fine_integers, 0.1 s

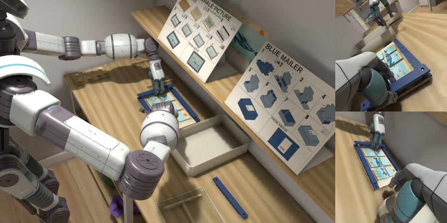R 621 -193 134, -1 0 -100, 81 58 -1, 77, tips 22 9 153, 34 107 155, 9 106 155. L 766 178 57, 1 -3 -100, 4 100 -3, 21, tips 20 -37 153, 33 -78 154, 9 -78 154. Base. Camera -12 -1177 1342, 39 62 -68, 87 -50 5
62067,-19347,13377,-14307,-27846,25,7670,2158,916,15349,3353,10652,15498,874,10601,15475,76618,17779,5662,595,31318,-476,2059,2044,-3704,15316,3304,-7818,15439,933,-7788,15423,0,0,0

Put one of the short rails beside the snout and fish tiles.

62051,-19346,13380,-14325,-27818,46,7675,2168,892,15349,3346,10659,15477,875,10581,15471,76675,17651,5562,620,31328,-478,609,2105,-5424,14819,3237,-7004,15218,852,-6925,15102,-1,3,1
